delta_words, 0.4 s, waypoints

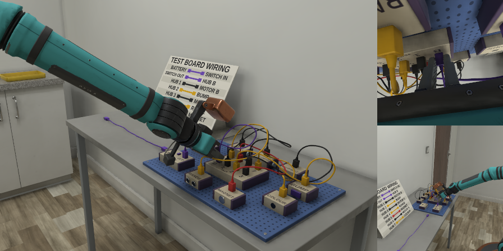R 82 383 884, 59 65 47, -62 0 78, 14. Camera 1199, 0 31 95, 100 0 0

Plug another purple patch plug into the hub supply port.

R down 2 away 1 tipaway 0 open 10
